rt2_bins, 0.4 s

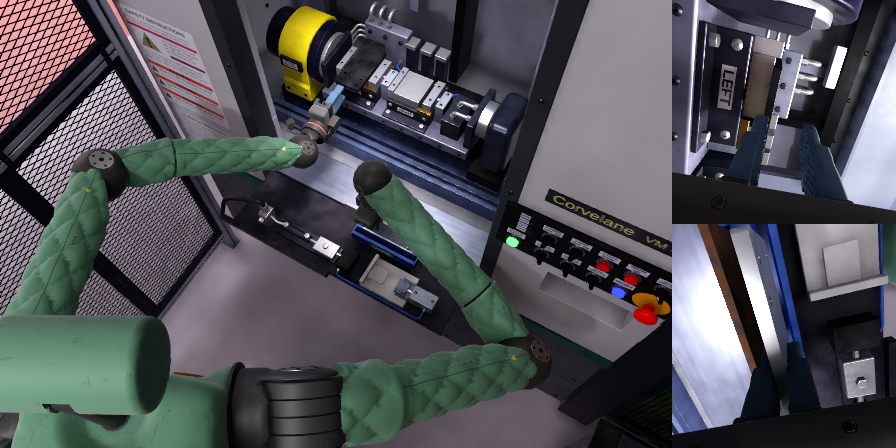R 611 -381 127, -1 -1 -100, -83 56 0, 8. L 977 -304 201, 87 -50 0, 0 0 100, 28. Base. Camera -94 -385 1468, 47 7 -88, -3 -100 -9

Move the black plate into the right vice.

0 121 118 95 128 128 128 255 164 106 119 128 128 128 190 128 128 128
